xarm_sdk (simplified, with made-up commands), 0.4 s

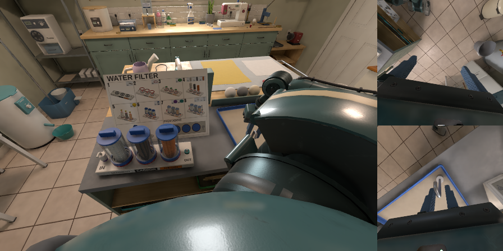R 163 -482 992, -1 1 -100, 82 57 0, 24. L 330 419 1206, 0 0 -100, 0 100 0, 110. Base. Head -45 46. Camera 87 -57 1402, 49 -49 -72, -71 -71 0
right.set_servo_cartesian([163.5, -481.9, 992.3, -179.9, -0.4, 124.8])
right.set_gripper_position(189)
left.set_servo_cartesian([330.0, 419.0, 1206.5, -180.0, 0.0, -179.9])
left.set_gripper_position(850)
base.move(0.0, 0.0, 0.0)
head.move(-44.9, 45.7)

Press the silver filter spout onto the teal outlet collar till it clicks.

right.set_servo_cartesian([163.0, -482.0, 992.8, -180.0, -0.4, 124.9])
right.set_gripper_position(3)
left.set_servo_cartesian([330.1, 418.9, 1206.2, -180.0, 0.0, -179.9])
base.move(-0.1, -0.1, 0.0)
head.move(-44.8, 45.7)
